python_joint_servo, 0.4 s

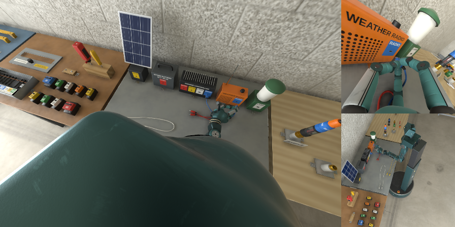R joints 1 -2 85 93 -23 -6, 598 -8 52, 95 -31 -7, -30 -95 6, 0, tips 0 -1 149, 11 6 152, -10 6 152. Torso joints 646. Base. Head 41 64. Camera 76 41 720, 33 29 -90, 66 -75 0
arm.servo_j([0.018, -0.039, 1.489, 1.624, -0.406, -0.096])
arm.gripper.move(0.000)
arm.move_thumb(0.000, -0.001, 0.149)
arm.move_index(0.011, 0.006, 0.152)
arm.move_middle(-0.010, 0.006, 0.152)
torso.move(0.646)
base.move(0.000, 0.000, 0.000)
head.move(0.723, 1.120)

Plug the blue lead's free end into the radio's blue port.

arm.servo_j([-0.020, 0.006, 1.432, 1.687, -0.369, -0.154])
arm.gripper.move(0.018)
arm.move_thumb(0.000, 0.014, 0.139)
arm.move_index(-0.017, -0.009, 0.131)
arm.move_middle(0.017, -0.010, 0.131)
